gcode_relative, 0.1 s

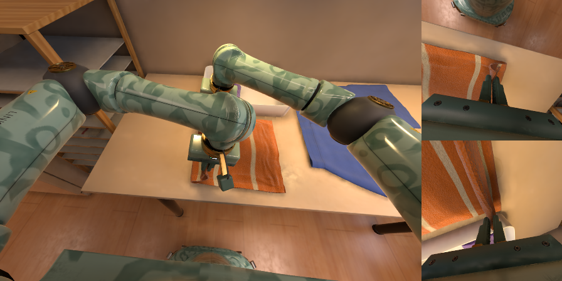R 629 39 77, 27 21 -94, -1 98 22, 8. L 391 34 75, 3 19 -98, -3 98 19, 5. Base. Head 5 55. Camera 212 6 462, 57 5 -82, 9 -100 0

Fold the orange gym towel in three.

T1 G91 G1 X-0.2 Y-1.2 Z0.1 A0.7 B-0.2 C0.0 S5.2
T2 G91 G1 X0.0 Y-1.1 Z-0.3 A0.7 B0.1 C0.0 S0.0
